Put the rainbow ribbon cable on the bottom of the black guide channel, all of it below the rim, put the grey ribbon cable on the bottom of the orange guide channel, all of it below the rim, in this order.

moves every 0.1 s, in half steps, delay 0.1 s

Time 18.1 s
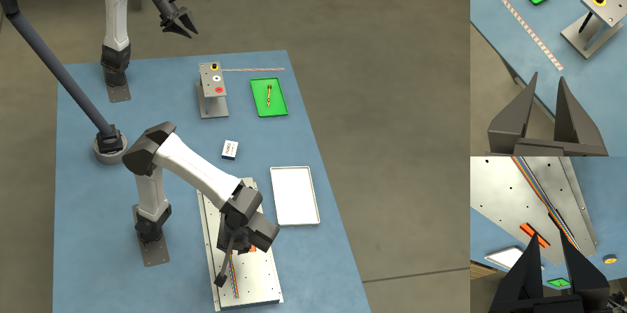C552 R523823422505593535402498521028 L491821625560562449434502425028

L538522493603598474500
L538514497605598470500
L540514497605598470500
L542514495603598468500
L536520491601598468500
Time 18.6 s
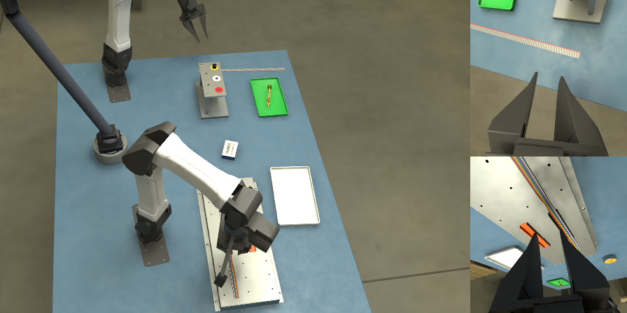C552 R523823422505593535402498521028 L497823622547577457412539473028

L532526487599598468500
L534528487599598468500
L538530489599596466500
L538534489601596466500
L542534493601594464500
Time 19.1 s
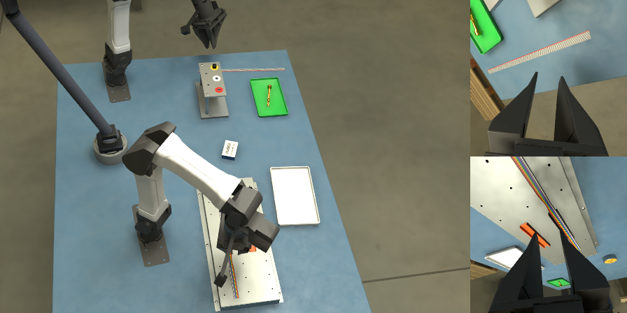C552 R523823422505593535402498521028 L504828615542587476428548549028

L546530497599590462500
L550524501595582460500
L546516507583568464500
L542508511567552468500
L534498517549534475500
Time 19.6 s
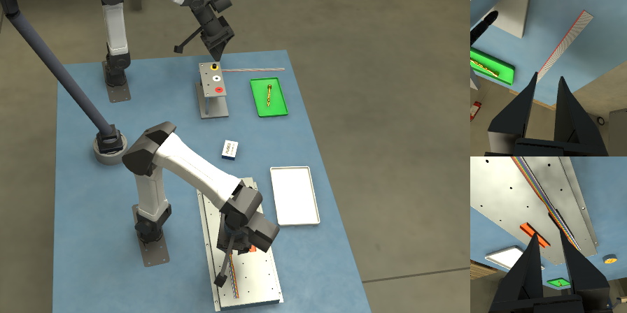C552 R523823422505593535402498521028 L509835609550587494472523593028

hold
hold
hold
L516502510510506496500
L524518507508506498500
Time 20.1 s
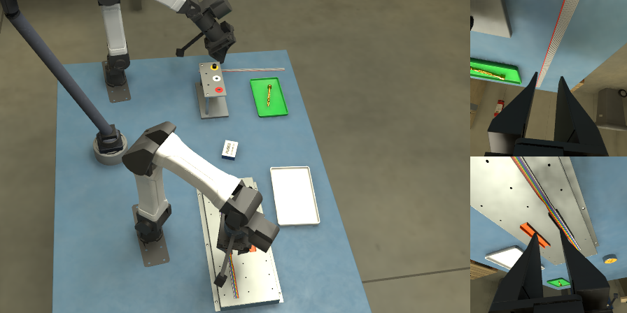C552 R523823422505593535402498521028 L513836610557582502486507599028

L542528511510508498500
L558540513512508496500
L554552513512508498500
L544552509512508498500
L532546507512506496500
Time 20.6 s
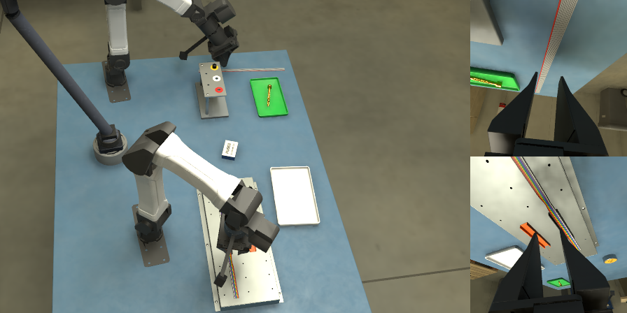C552 R523823422506593535402498521028 L516842611555583502488505599028

L520540506510504498500
L510536504
L502532502
hold
hold
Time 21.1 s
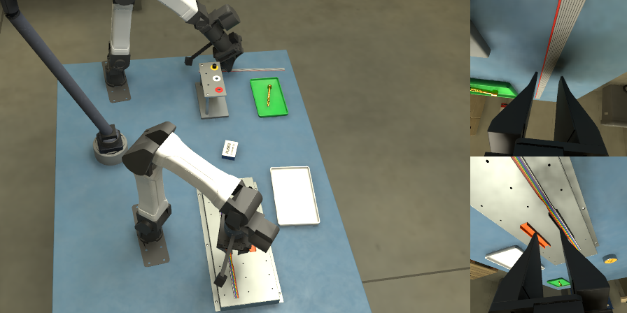C552 R523823422506593535402498521028 L520847612557582504490502599028

L498520500
hold
L498520500504504502480
hold
hold
L494520498502502504497
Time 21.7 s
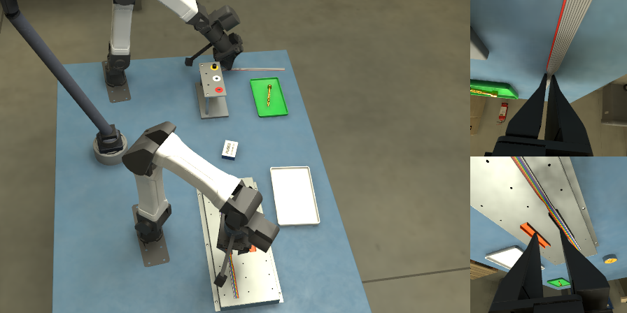C552 R523823422506593535402498521028 L520847612557582504490502600006

hold
L492522498502502504506
hold
hold
hold
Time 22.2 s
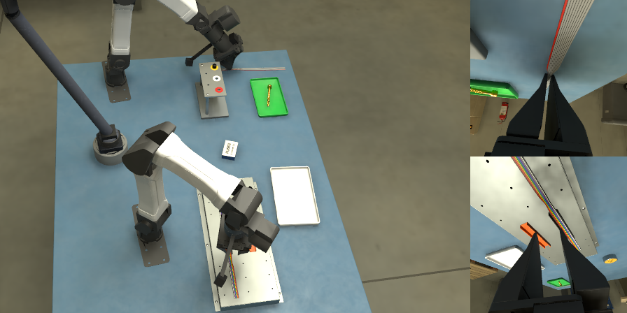C552 R523823422506593535402498521028 L521847612558581505491501600005

L490520498502502506500
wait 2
L498482502498500500500
L502446504496498496500
L494410504494496496500
L480378498494496496500
L468356497
L454358493496498494500
L444386489
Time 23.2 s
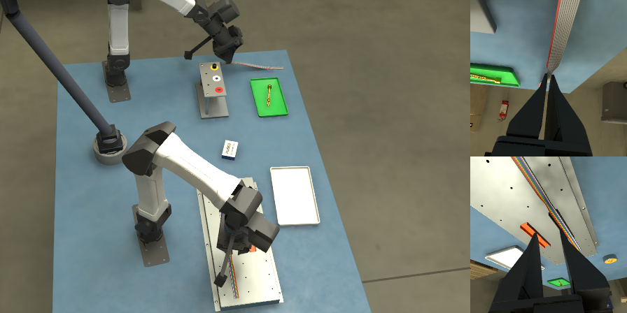C552 R523823422506593535402498521028 L520837613559580505490502599005

L444422487494500506500
L454456489
hold
hold
hold
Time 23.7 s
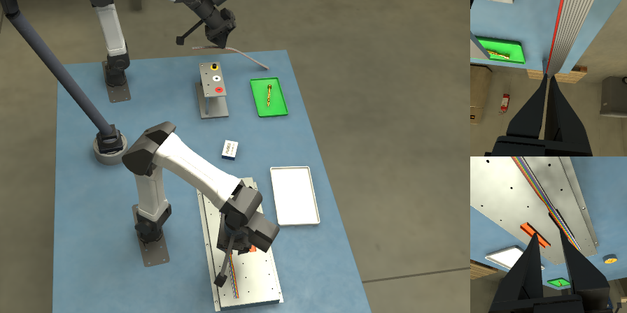C552 R523823422506593535402498521028 L513823611560580504490502599005

hold
hold
hold
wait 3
L508474498500498500500
L516466494500498502500
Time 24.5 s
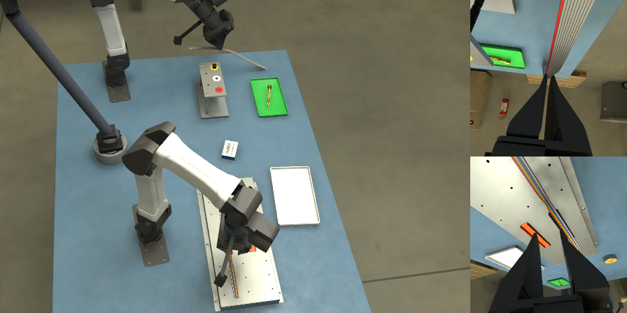C552 R523823422506593535402498521028 L511824611557582504489503599005

L528438493500496504500
L540414493
L544400485498494508500
L541394473
L535404449498496514500
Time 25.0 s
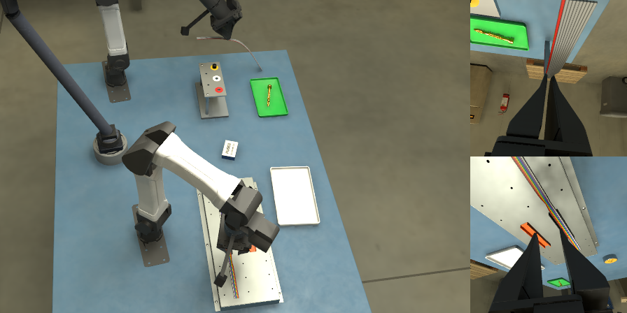C552 R523823422506593535402498521028 L518812611559581504489503599005

L528424421
L522450395498498518500
L517472376
L515490366
L515498362500488516500
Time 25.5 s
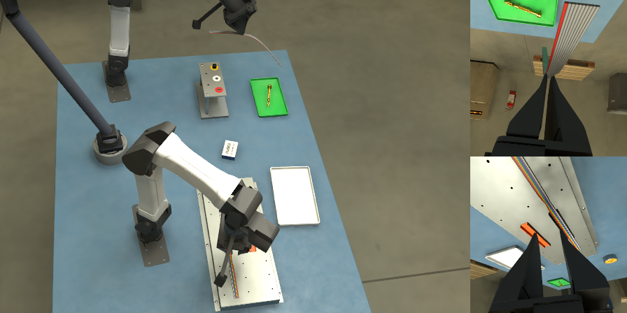C552 R523823422506593535402498521028 L527795597559580502492503600005

L515506360502484512500
L513510362502480510500
L509516364504476508500
L499524370504474508500
L479546378506470512500
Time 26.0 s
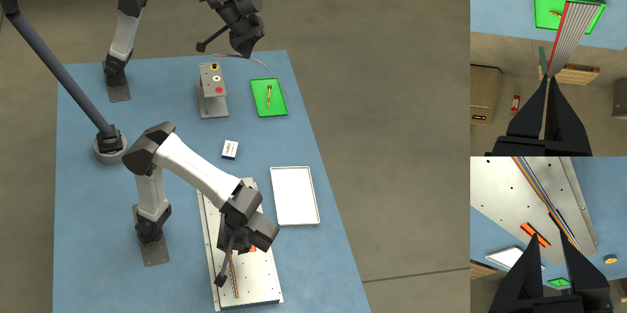C552 R523823422506593535402498521028 L531794570556583501492504600005

L455564389508468514500
L436564405504468506500
L426556420498470496500
L415568442
L413568460
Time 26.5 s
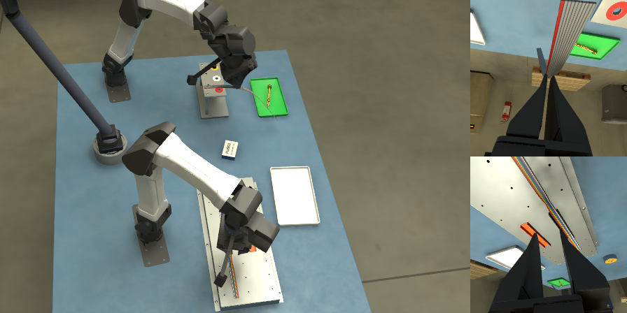C552 R523823422506593535402498521028 L525803548550586508483501599005

L421560468
L429566472
L439580471492488478500
L447592471
L455598473492490480500
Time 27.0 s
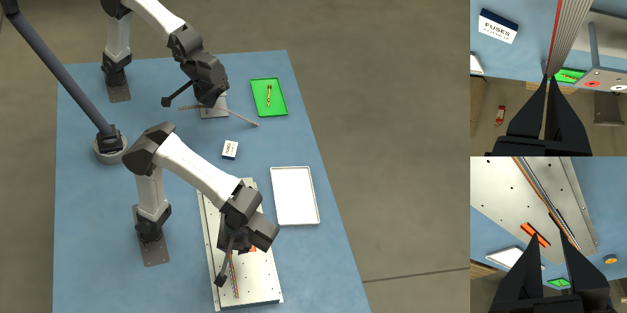C552 R523823422506593535402498521028 L504822543549587512478499598005

L465596473492492480500
L475592475494492480500
L485586476496492482500
L498568478
L508554484
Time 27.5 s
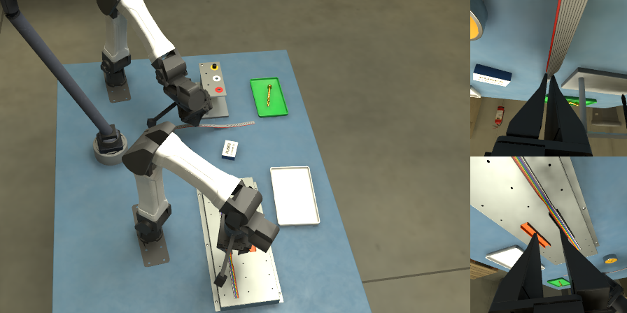C552 R523823422506593535402498521028 L494841541551585514477498597005

L510544490
L510532496
L508522496500496494500
L506516498
hold
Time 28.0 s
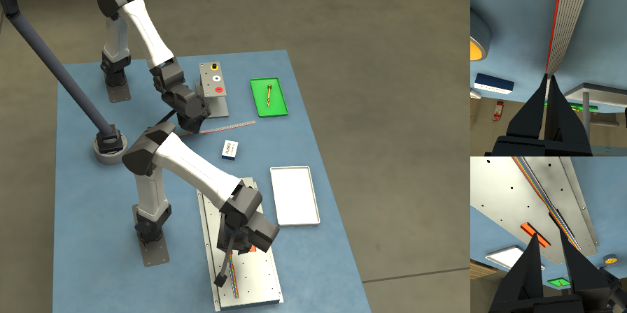C552 R523823422506593535402498521028 L495846539554583512475502597005

hold
hold
L500514504504498500523
hold
hold
hold
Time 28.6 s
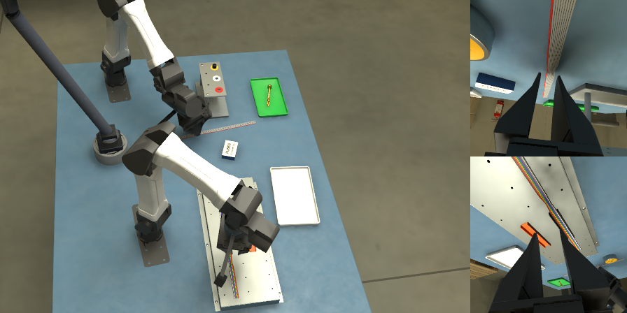C552 R523823422506593535402498521028 L496846538554583512475502597020

L500504502502498498500
L504482498500500496500
L506458494498500494500
L500440492496498492500
L494424490
L488410486
L482408486496498492500
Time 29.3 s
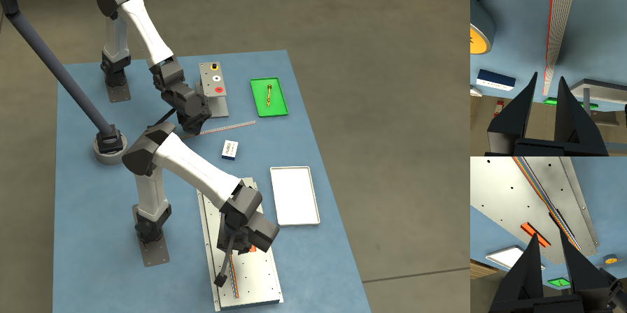C552 R523823422506593535402498521028 L495842538554583512475502597028

L478420492
L478438500
L482456504
hold
hold
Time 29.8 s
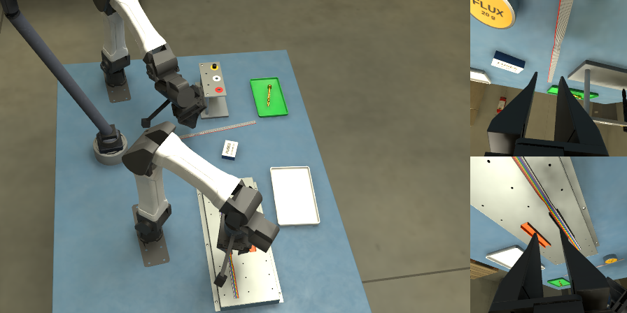C552 R523823422506593535402498521028 L492833536555583510476504597028

hold
R503490524504506496500 L492480520500502500500
R503494550510508496500 L483478540502508506500
R502492590516516496500 L469460567500514508500
R501490628524524495500 L454446593500520512500
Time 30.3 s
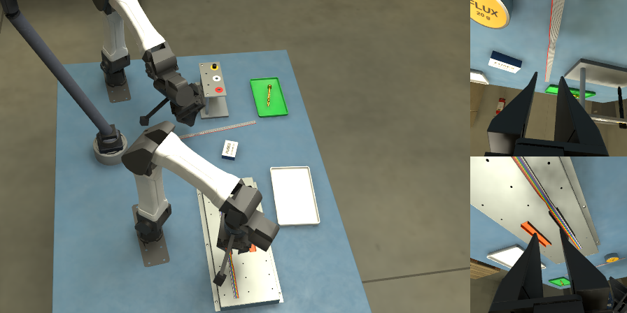C552 R523822424507593536403498522028 L491832538554583511476503597028

R498486660532534495500 L441434619502524514500
R496478676538544495500 L435428631502528514500
R492478686538550495500 L435436643502526514500
R486480690538556497500 L437454655504524516500
R482490686530562499500 L444474665504518516500
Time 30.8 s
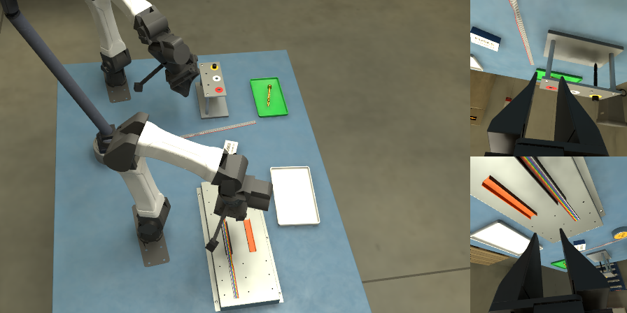C552 R522820447513588546405498531028 L486819555555584505482506598028

R478500677522568502500 L448490667504516514500
R474506673514576504500 L454498665502514512500
R472510667508584506500 L460496659500516510500
R480502670506590504500 L473488647500518504500
R486492674510596500500 L487480632500520502500
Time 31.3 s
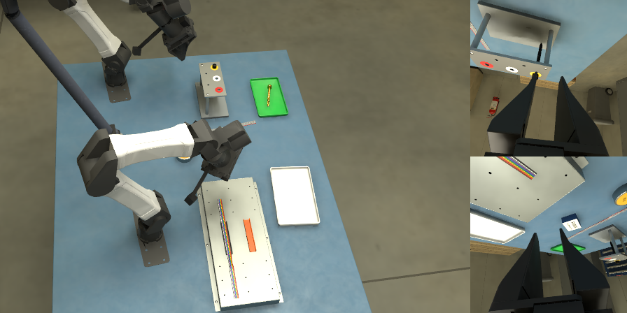C552 R512820483523583551414493551028 L481813590553584508476505597028

R488496668510596498500 L492482600498524500500
R484506660508594498500 L498478570
R479510653510588496500 L503480538498526496500
R471520643510580496500 L504484514
R461532625506574496500
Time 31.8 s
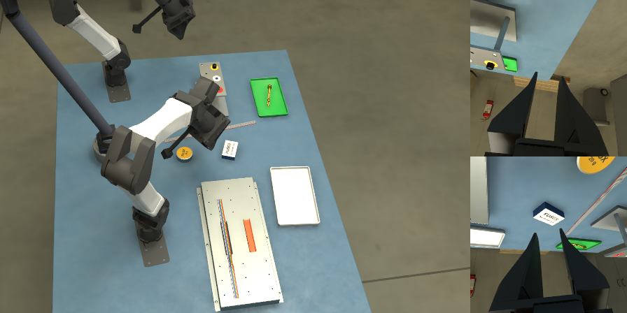C552 R503824512536585538438492578028 L479811609553585507479505598028

R450542609500566498500
R450542599500560498500 L502492496498508498500
R450540589500554498500
R462532571500546498500
R473524553500538498500
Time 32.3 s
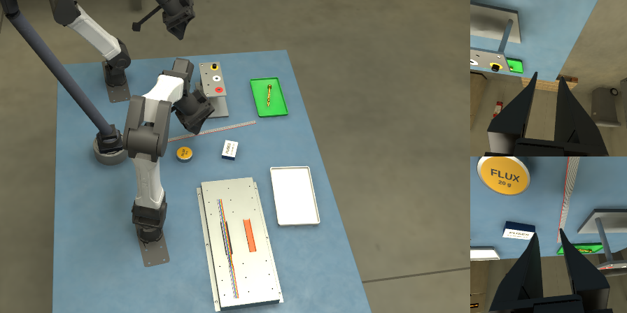C552 R492832531544586525461493592028 L479811609553585504484505599028

R487512532
R496504516
R502500506500514496500
hold
hold
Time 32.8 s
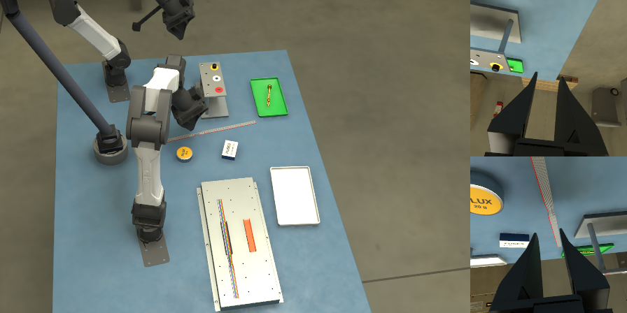C552 R489835536546586520473492596028 L479811608553585504484505599028

R514518498496502496500
R526540493492500498500
R532558497
R534572501494498500500
R532578503494500502500
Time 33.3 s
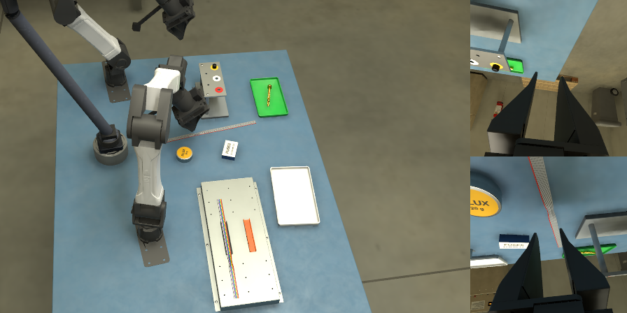C552 R490836536547586519475493596028 L479811608553585504484505599028

R522572506
R514560510
R506550510
R502540506
R502534502
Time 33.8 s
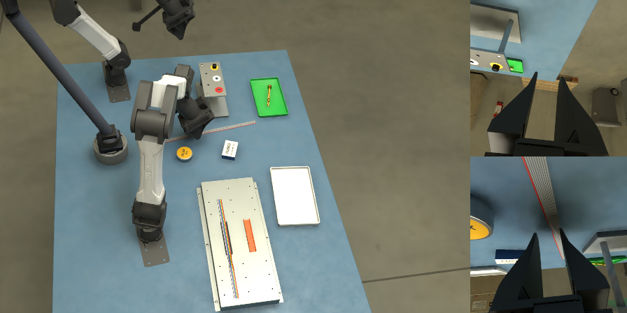C552 R494846537547587517475495597028 L479811608553585504484505599028

hold
R502528498500498504500
hold
hold
R500528498500500504480
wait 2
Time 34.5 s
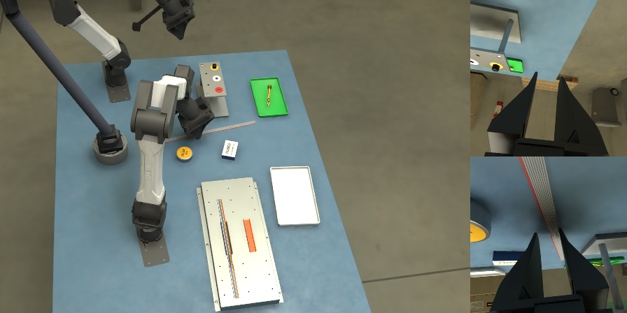C552 R494847538547586519474493596017 L479811608553585504484505599028

R502528484492500502497
hold
R502528484492500502506
hold
hold
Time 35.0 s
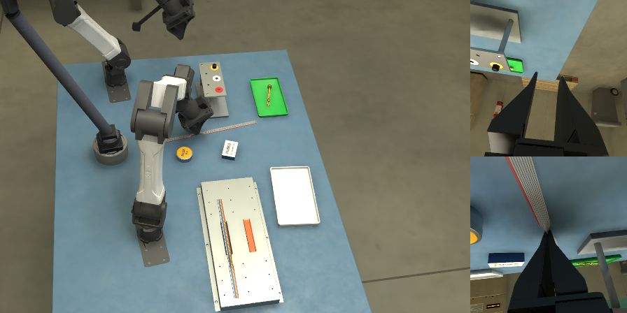C552 R494847539547586520474492596005 L479811608553585504484505599028

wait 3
R504488496500504502500
R506448508506506502500
R510414510506504504500
R514382510504500504500
R520356514
R524352507
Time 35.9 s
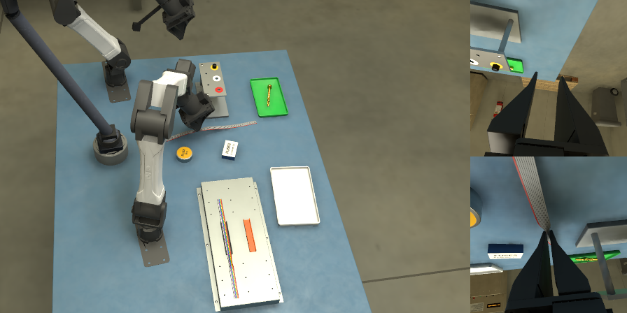C552 R496840540547586520475491596005 L479811609553584504484505599028

R520376494
R514410482
R505444476
hold
hold
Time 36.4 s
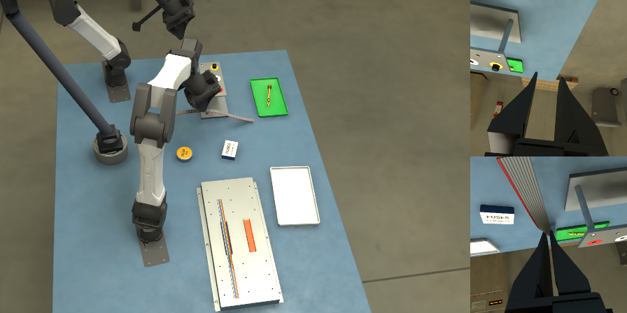C552 R499823542547585522475489596005 L479811609553584504484505599028

R500478490500496502500
hold
hold
hold
hold
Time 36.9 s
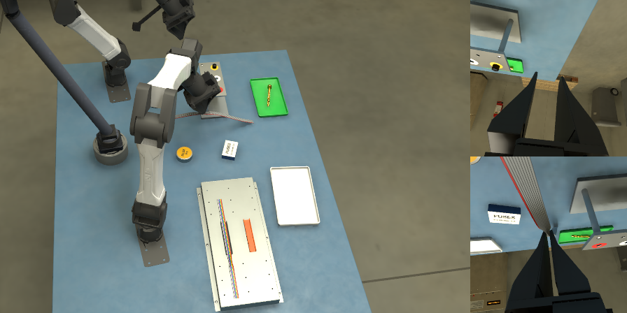C552 R499823540546587520474492596005 L479811609553584504484505599028

R504474500
R510464500
R518448498506496500500
R532418493508492496500
R546390491510488494500
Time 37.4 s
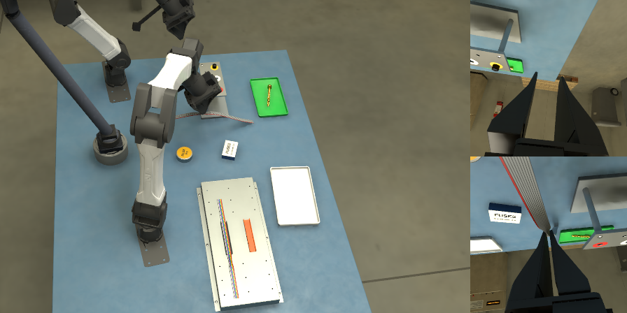C552 R500822540546587519474492596005 L479811609553584504484505599028

R554372485510480492500
R557368475508472492500
R551392465506462494500
R541426453502452494500
R531450447498444496500
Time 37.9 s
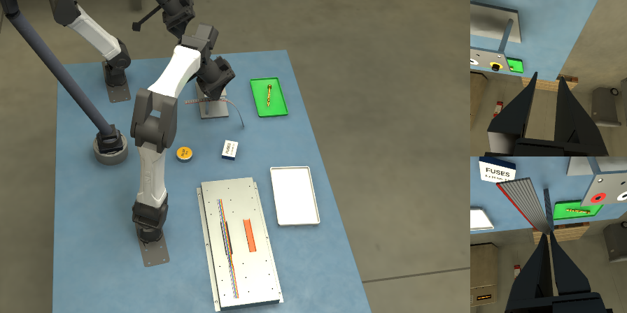C552 R510805538548583528466488593005 L479811609553584504484505599028

R523462445498438496500
R521468446498434498500
R519466448500432498500
R521454450504432496500
R519446448506430496500
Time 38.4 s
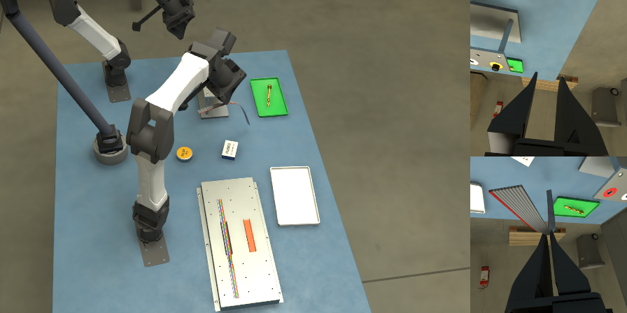C552 R517798529540583539442490581005 L479811609553584504484505599028

R513464434504430498500
R506486416500430500500
R504502396500430500500
R501516378500430500500
R499524368500430502500
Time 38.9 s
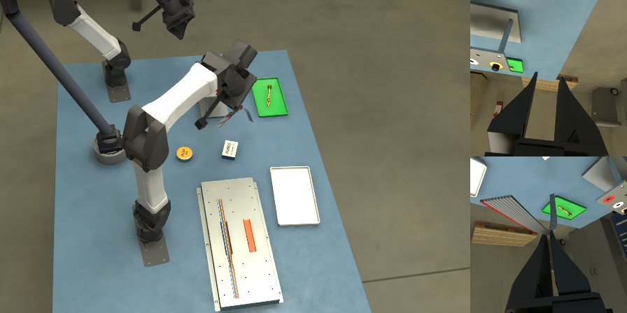C552 R523794516528582550420491559005 L479811609553584504484505599028

R501522366504428500500
R507520372508428498500
R507520376510428498500
R501534380508430500500
R493552382504434504500
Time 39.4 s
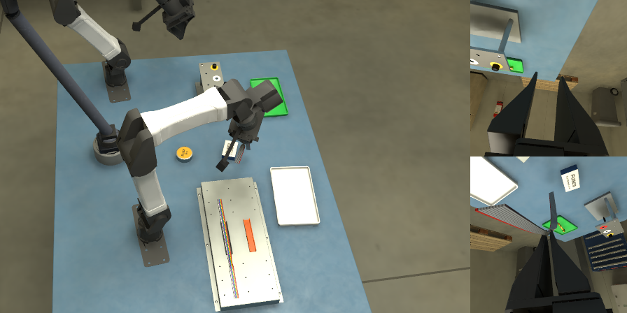C552 R528798493515583554408492538005 L479811609553584504484505599028

R491574380494440506500
R491594376486446508500
R493598376484452506500
R497590380486458502500
R503580380488462500500
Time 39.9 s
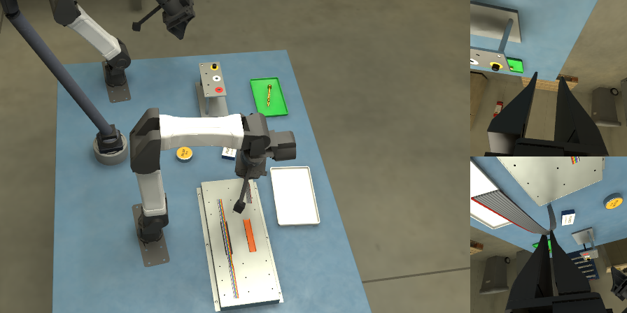C552 R531810469499585552401491512005 L479811609553584504484505599028

R507572382488466498500
R515560384488468496500
R518550392488470494500
R518536410490474494500
R518524430492478492500
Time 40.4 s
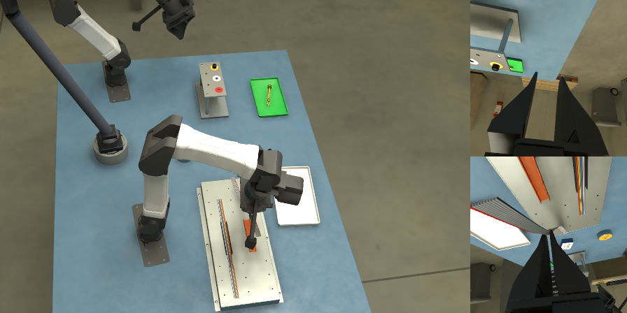C552 R534820449495588547400494501005 L479811609553584504484505599028

R515512452
hold
R510500482496490496500
hold
hold
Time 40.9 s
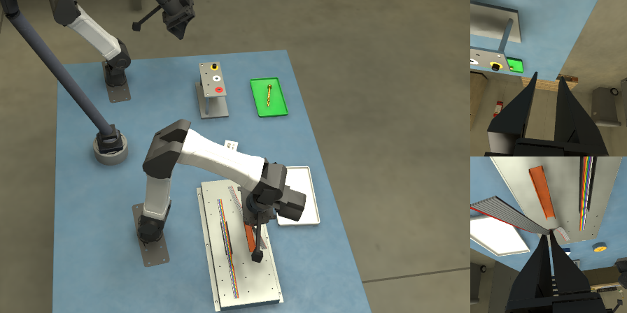C552 R535823443494589545400497494005 L479811609553584504484505599028

R502506496502506502500
R500514500506514506500
R500518498510520506500
R502522496516526506500
R504528494518530504500
